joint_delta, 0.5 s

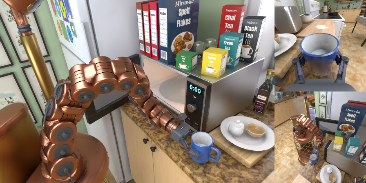R joints -51 12 17 32 -120 32 -24, 600 131 74, 82 -54 -20, -55 -84 0, 76. Torso joints 581. Camera 506 -399 657, -23 82 -52, 97 21 -9

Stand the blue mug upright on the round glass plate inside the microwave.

R413454447528618493501490
